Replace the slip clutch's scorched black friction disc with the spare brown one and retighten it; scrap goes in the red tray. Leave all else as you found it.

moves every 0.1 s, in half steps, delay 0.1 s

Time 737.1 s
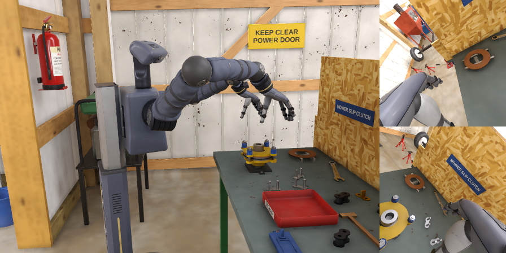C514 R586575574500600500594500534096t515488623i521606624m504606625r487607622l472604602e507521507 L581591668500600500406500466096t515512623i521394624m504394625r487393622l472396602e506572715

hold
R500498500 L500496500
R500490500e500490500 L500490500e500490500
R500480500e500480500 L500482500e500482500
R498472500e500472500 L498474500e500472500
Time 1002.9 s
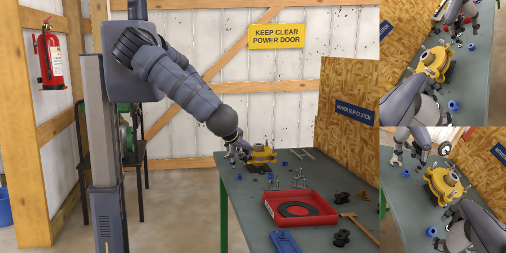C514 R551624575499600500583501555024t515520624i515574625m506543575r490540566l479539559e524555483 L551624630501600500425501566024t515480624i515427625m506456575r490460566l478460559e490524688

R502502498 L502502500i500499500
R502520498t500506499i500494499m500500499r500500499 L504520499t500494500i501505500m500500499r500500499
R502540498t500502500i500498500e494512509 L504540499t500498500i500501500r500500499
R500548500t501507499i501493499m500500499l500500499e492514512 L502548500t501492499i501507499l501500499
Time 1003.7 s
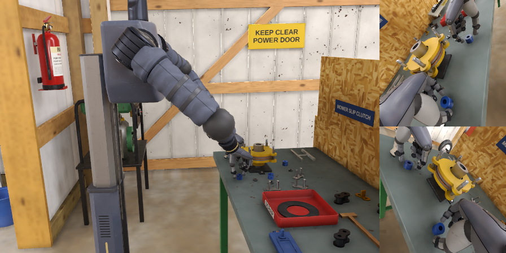C514 R551634575499600500583501555020t515522625i515571626m506543574r490540566l479540559e522558485 L552635630500600500425500566020t515477624i516429625m506457574r490460566l479461559e493531685

hold
Rt500506500i500494500 Lt500496500i500504500
Rt500511500i500489500 Lt500488500i501512500
Rt500506499i500494499m500500499r500500499l500500499 Li501512500
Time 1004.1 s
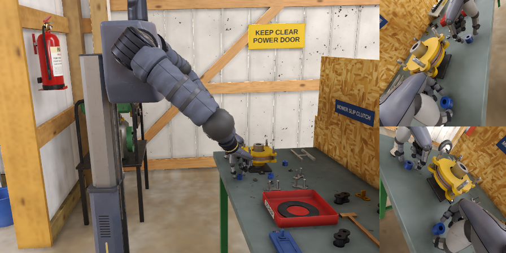C514 R551634575499600500583501555017t515524625i515569626m506543574r490540566l479539560e522558485 L552635630501600500425500566019t515477624i515430626m506457575r490460566l479461559e493531685

Rt500503500i500496500m500501500 Lt500499500i500502499
Rt500502499i500495499 Lt500497499i500505498m500500498r500500498l500499499
Rt500507498i501490498m500500498r500501498l500500499 Lt501493498i501508497m500500497r500500497l500500497
Rt501510498i502489497m500500497r500500497l501500497 Lt501492498i501507498l501500497
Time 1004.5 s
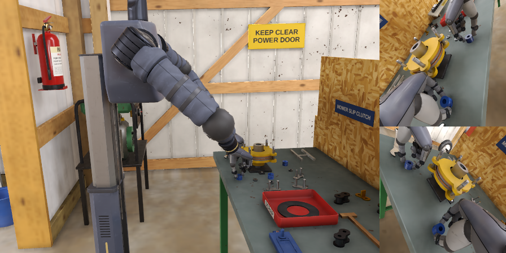C514 R551634575499600500583501555011t515528625i515564626m506544574r490540566l479539559e522558485 L552635630501600500425500566011t515472624i516435625m506456574r490460566l479461559e493531685

Rm500500497r500500497 Lt501491498i501507499m500500497r500500497l501500497
Rt501510498m500500497r500500497 Lm500500497r500500497
Rm500500497r500500497l501501498 Lm500500497l500500498
Rm500500497l501501498 Li501508498m500500497r500500497l500500498
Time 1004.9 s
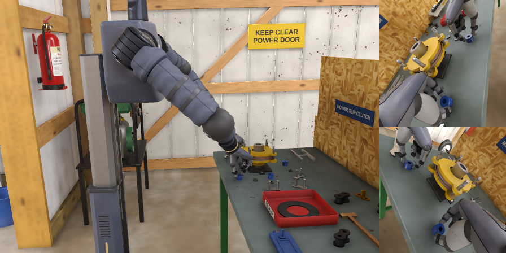C514 R551634575499600500583501555009t515529625i516562626m507544570r490540562l479539556e522558485 L552635630501600500425500566009t515471624i516436626m507456570r490460562l479461555e493531685

R500498498m500500497r500500497l500500498 L500498500
R500486500m500500497l500500498 L500488500m500500497r500499497l500499498
R500470500 L500478500
R500452500t502509498m500500497r500501498l500501498 L500470500m500500497r500499498l500499498
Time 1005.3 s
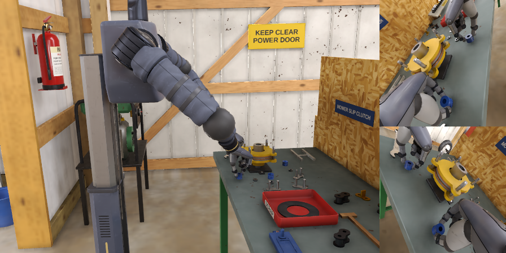C514 R551633575499600500583501555010t515529625i516562626m507544567r490540559l479540554e522558485 L552634630501600500425500566009t515471624i516436626m507456567r490460559l479460553e492530685

R500434500 L500462498
R502420500e526464486 L498452498
R500412500t501510497m500501498r500501499l500501499e528458488 L498446500m500499498r499499499l500499499e493462514
R500408500e526458488 L500440500
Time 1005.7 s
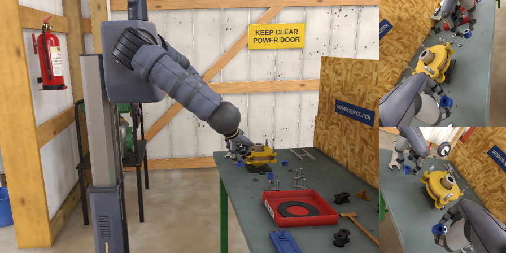C514 R551617575499600500583500555010t515528625i516562626m507544564r490541557l479541552e526553482 L552624630501600500425500566010t515471624i516436626m507456564r490459557l479459552e490525688

R506414501e525460495 L500436498
R531440512t501509498r499501499 L501436496r500498499
R559468527 L503436495
R577488535 L507440492
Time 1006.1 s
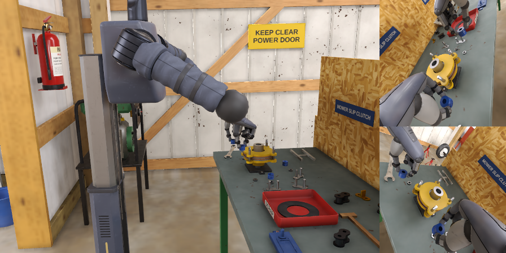C514 R554602576499600500583500555010t515529624i516562626m507545563r490542557l478541551e531544481 L552612629501600500425501566010t515471624i516436626m507455563r490458556l478459551e487517690

R585496537 L512446487
R585500537e517480552 L525466472
R583500536e515478554 L536490458
R583502534 L538502455
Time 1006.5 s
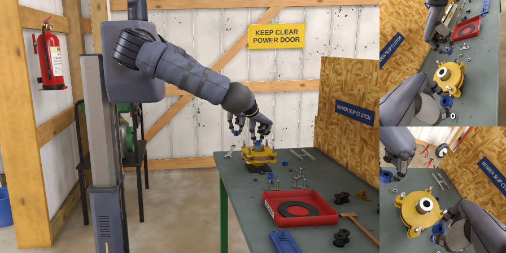C514 R574600585499600500583501555010t515529624i516562626m507545563r490542556l478541551e535540491 L556601625501600500425500566010t515471624i516436626m507455563r490457556l478459551e487514691

R578502531 L531504463
R558506525 L523506471
R536510517 L516508478
R516508507 L508504488
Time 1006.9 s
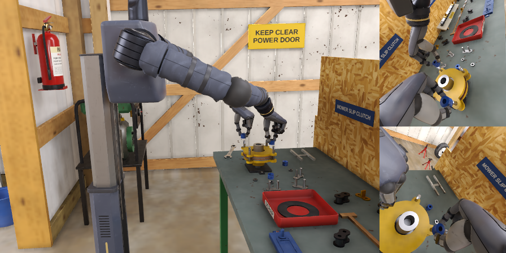C514 R588601591498600500583501555010t515529624i516562626m507545563r490542556l478541551e537537504 L562602618500600500425500566010t515471624i516436626m507455563r490457556l478459551e495518687

L501500496
Rt502510498i500492498r500501500
hold
hold
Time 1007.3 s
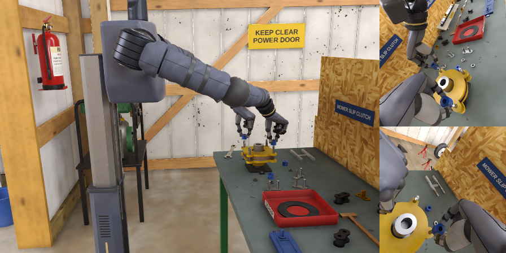C514 R590602591499600500583501555010t516529624i515563626m507545563r490542556l478541551e537538506 L563603616501600500425500566010t515471624i516436626m507455563r490457556l478459551e497519686

hold
R498500502
hold
L500498500
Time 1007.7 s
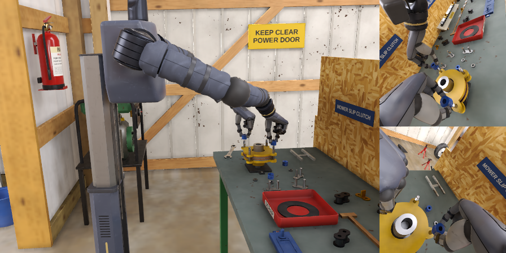C514 R590602592499600500583501555010t516529624i515563626m507545563r490543556l478541551e537538506 L563603616501600500425500566010t515471624i516436626m507455563r490457556l478459551e497519686

Ri502490497
hold
hold
R504506497 L498506502
R505512497 L498514502
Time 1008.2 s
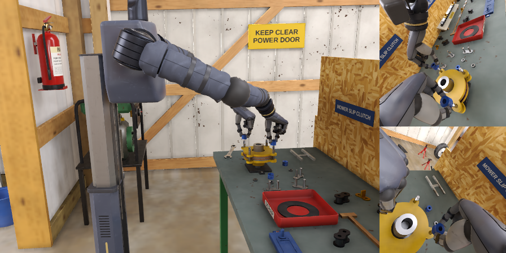C514 R590602592499600500583501555010t516529625i516563626m507545563r490543556l478541551e537538506 L563603616501600500425500566010t515471624i516436626m507455563r490457556l478459551e497519686

R504514499 L498518500
R500516500 L500518498
R500524498 L500524500
R500530500 L500530500
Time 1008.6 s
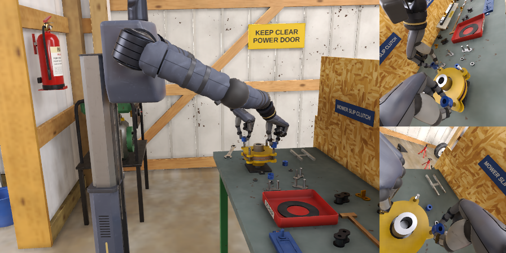C514 R591605591499600500583501555010t516529625i516563626m507545563r490543556l478541551e536539507 L563606617501600500425500566010t515471624i516436626m507455563r490457556l478459551e498521686

R500530500 L500528500
R500524500 L500522500
R500512500 L500512500
hold
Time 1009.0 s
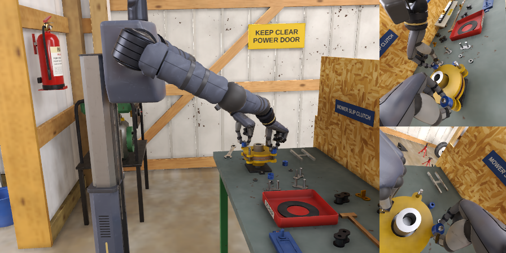C514 R591611591499600500583501555010t516529625i516563626m507545563r490543556l478541551e534542509 L563611617501600500425500566010t515471624i516436626m507455563r490457556l478459551e499524685

R500500498
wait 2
Rt500509497
Rt500505499i500496499 Lt501496499i500504499
Rt500500501i500499500 Lt500501500i500501500
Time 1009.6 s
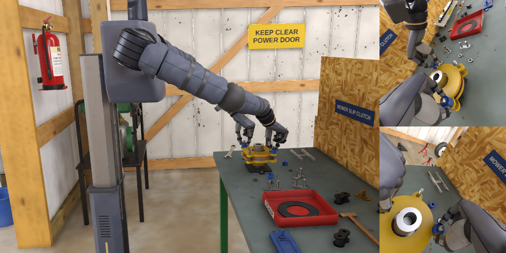C514 R591612591499600500583501555010t516529624i516562626m507545563r490543556l478541551e534542509 L563613617501600500425500566010t515471624i516436626m507455563r490457556l478459551e499524684

R500498500t500499500i500502500 L500498500t500502500i500498500
R500496500t500498500i500503500 L500496500t500503500i500497500
R500486500t500496499i500504499 L500484500t500504500i500496500
R500466500t500493500i500508500m500499503r500499502l500499501e512478489 L500462498t500507500i500492500m500501503r500501502l500501501
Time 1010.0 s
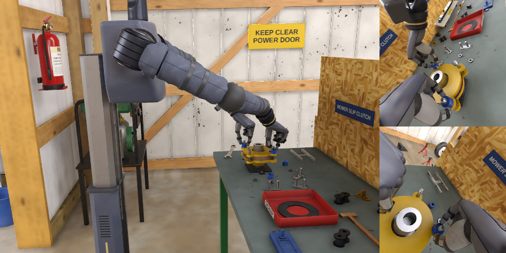C514 R591611591499600500583501555013t516527625i516565626m507545563r490543556l478541551e534542509 L563612617501600500425500566014t515473624i515434626m507455563r490457556l478459551e499524684

R496454489500494500500i500508500m500499507r500498504l500499504 L514452497500498500500m500501506r500500504l501503503
R487454468500486500500t499496500m500498507r500499503l500499503 L542454495500492500500r500501504l501502505e521484494
R480468445500478500500m500499507r500499506l501499506 L570468492500488500500t500502500m500500506r500502506e541492481
R476486432500470500500i499501500m499500505l501499504 L592486489500486500500m500500506r500502505
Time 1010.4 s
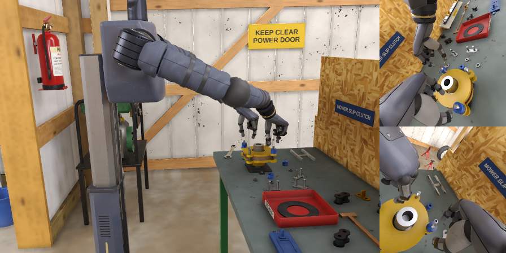C514 R589602587500600500579500561023t516520625i516573626m507543570r490541560l478540554e537538502 L569602616501600500423501563023t515479624i515427626m507456568r490458560l479461555e500520685

R478514435500472502500r500499505l501499504 L601496487500484500500r500501504l500499503
R482548453500480502500r500500502 L600500489500484500500
R486572474500488500500m500500501r500500502 L598498492500484500500r500500502l500500502
R494580491500494500500r500500501l500500501 L599498494500484498500
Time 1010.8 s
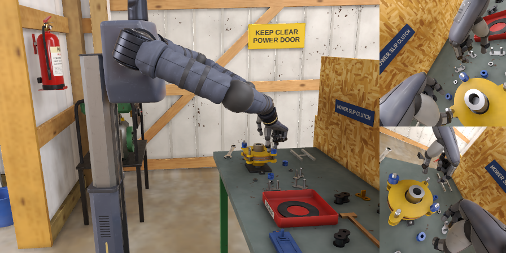C514 R585608575499600500567500574024t515520625i515574626m506543573r490540565l479539559e536538487 L591602614500600500416500554024t515480624i515426626m507456574r490459565l478460558e512522677

R498574498 L589512494500486498500l500500501e554512446
R498560500 L571536495502488498500l500500501
R500540500e495512515 L546562496502492498500
L518584498
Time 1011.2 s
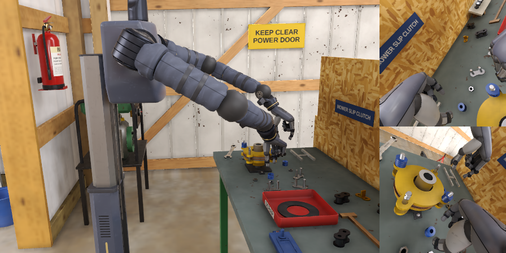C514 R584623574499600500566501575024t515520625i515574626m506543574r490540566l478539560e532546490 L608607612500600500411500545024t515480624i515426626m507456574r490460566l478460559e524526665

L502584500
L496568503
L498542502
R500500498 L498518500
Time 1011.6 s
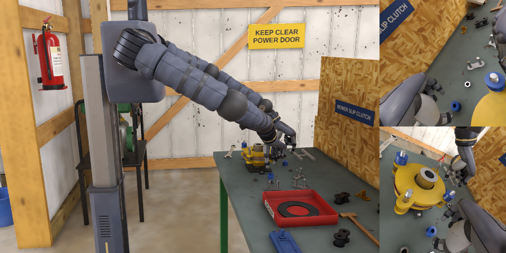C514 R584624575499600500566500575024t515520625i515574626m506543574r490540566l478539560e532546491 L609623612501600500411501545024t515480624i515426626m507456574r490460566l478461559e526535657

hold
hold
hold
R498522502t500504499i501496499 L502522502t500497500i500504499
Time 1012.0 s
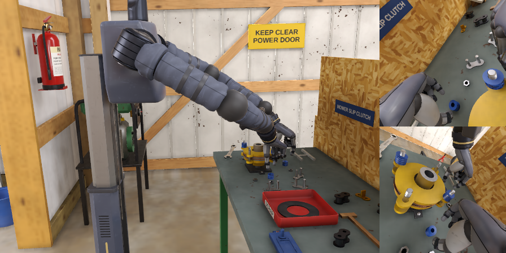C514 R584624574499600500566500575024t515520625i515574626m506543574r490540566l478539560e532546491 L609624612501600500411501545024t515480624i515426626m507456574r490460566l478461559e526536656

R499544504t500508499i501491499m500500498r500500498l501501498 L502544500t501493499i501509498m500500498r500500498l501500498
R499550504t500503500i500497500m500501500r500499500l501500500 L500550498t500498500i500503500m499500500r500501500l501500500
R502540502t500498500i500501500r500500501 L502542500t500501500i499498500m499500501
R500524500i499504500r500500501l500500501 L500526502m500500502r500500501
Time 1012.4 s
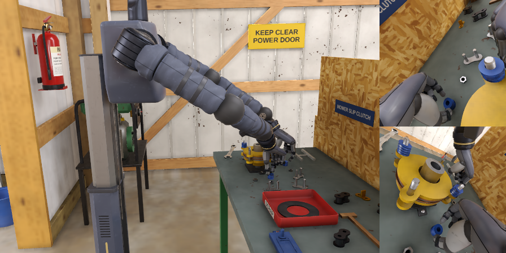C514 R584631575499600500566501575015t515525624i516568625m506543573r490540565l479539559e531549495 L610631612501600500411501545016t515476624i516433625m506456573r490460565l479461558e526541652

Rm500500501
L500498500
hold
hold
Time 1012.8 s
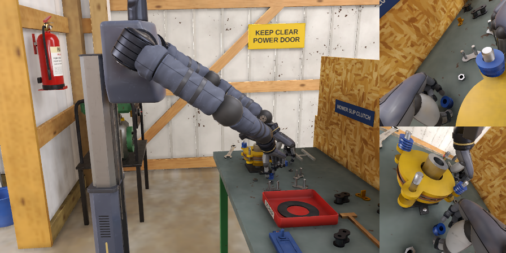C514 R584634575499600500566500575022t515521624i515572625m506544574r490540566l479539560e530550496 L610634612501600500411501545021t515478624i515428625m506456574r490460566l479461559e526543649

hold
hold
L502498498
hold
hold
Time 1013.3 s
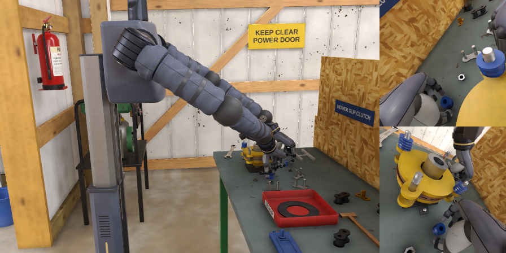C514 R584634575499600500566500575022t515521624i515572625m506544574r490540566l479539560e530550496 L610634612501600500411501545021t515478624i515428625m507456574r490460566l479461559e526543649

hold
Rt500508500i500493500 Lt500492500i500507500
Rt500512500i501489500 Lt500488500i501510500
Ri501489500 Lt500489500i501511500
Rt500501500i500498500 Lt500498500i500502500
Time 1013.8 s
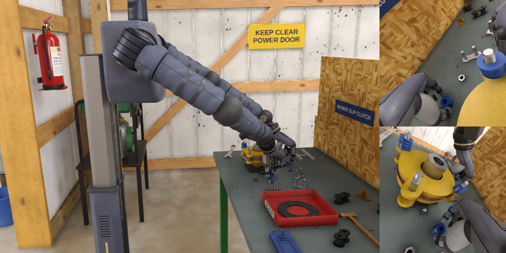C514 R584634575499600500566500575010t515529624i515565625m506544574r490540566l479539560e530550496 L610634612501600500411501545011t515471624i515435625m507456574r490460566l479461559e527543649

Rt500504498i500496498m500500498r500500498l500500498 Lt501496498i501505498m500500497r500500498l500500499
Rt501506498i501494498m500500497r500500497 Lt501494498i501506498r500500497l500500497
Ri501494498r500500497l501500497 Lt501491498i501508498m500500497
Rt501508498i501493498m500500497r500500497 Lm500500497r500500497
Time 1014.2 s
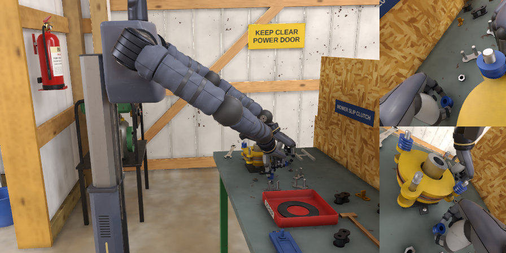C514 R584634575499600500566500575009t515530624i516564625m506544572r490540564l479539558e530550496 L610634612501600500411501545010t515471624i516436625m507456572r490460564l479460557e526543649

Rm500500497r500500497l501501498 Lm500500497r500500497l501499498
Rm500500497r500500497l500500498 Lm500500497l501499498
R500500500m500500497r500500497l500500498 Lm500500497r500500497l501499498
R500492500 L500492500m500500497l500500498
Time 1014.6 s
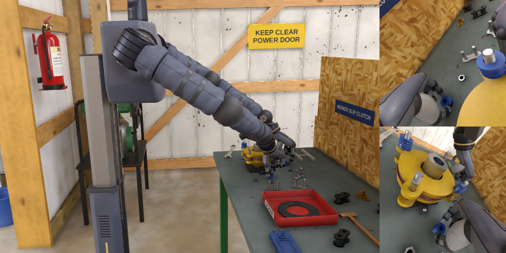C514 R584634575499600500566500575009t515530624i516564625m506544569r490540561l479540555e530550496 L610634612501600500411501545009t515470624i516436625m507456568r490460561l479460555e526543649

R500478500m500500497r500501497l500501498 L498480500m500500497r500499497l500500498e505480513
R500458500 L498462500
R500438500m500500497l500501498 L498442500m500500497l500499498
R500420498e520462469 L498426498m500499498r499499498
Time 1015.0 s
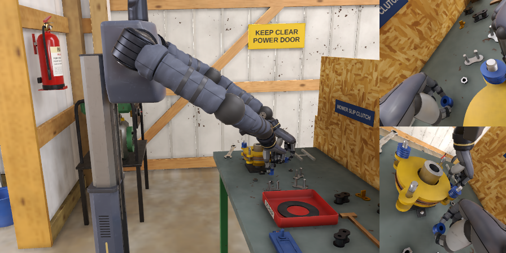C514 R584628575499600500566500575009t515530624i516564625m506544565r490541558l478541553e531549494 L610628612501600500411501545009t515470624i515436625m507456565r490459558l479459553e527540652

R500410498m500501498r500501499l500501498e522454469 L500416500
R498406500e521454471 L498410500
R496406503e517456476 L498408500m500499499r500498499
R479426517t500507499r499501499 L482424504
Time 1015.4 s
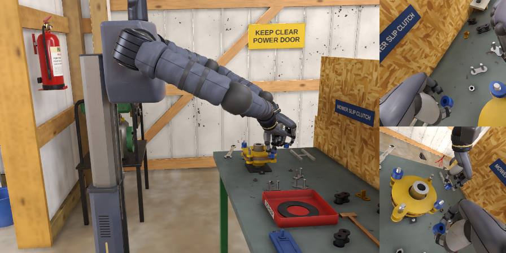C514 R584611575500600500566500575009t515530624i516564625m506545563r490542557l478542551e535540487 L610612612501600500411501545010t515470624i515436625m507455563r490459556l478458551e526530660

R450462537 L453452512
R427488554 L428478519
R422496559 L417492525
R435502550 L427504521
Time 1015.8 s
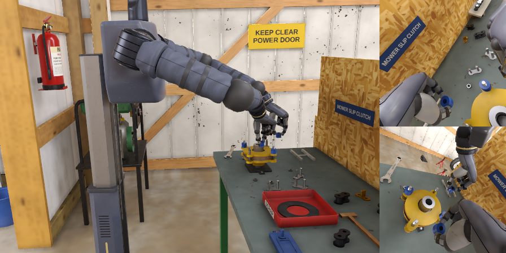C514 R575601582499600500566500575009t515530624i516564625m506545563r490542556l478542551e536537488 L601601614501600500410501545010t515470624i515436625m507454562r490457556l478458551e519523671

R454510532 L450510513
R475510516e499506515 L474512503e486494511
R493506504 L494506499500500502500e498494502
hold
